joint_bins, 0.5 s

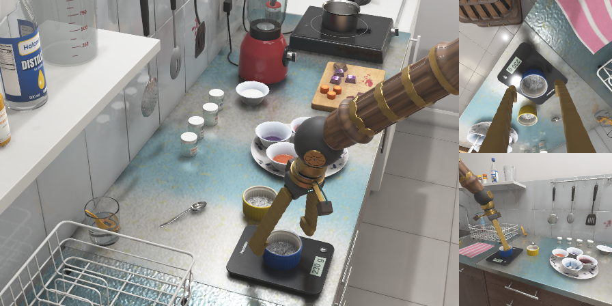R joints -36 9 127 -17 31 46, 574 345 949, 28 1 -96, -6 100 0, 112. Camera -357 951 1951, 73 -37 -58, -44 -90 2

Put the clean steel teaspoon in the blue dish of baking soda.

138 136 110 165 130 23 131
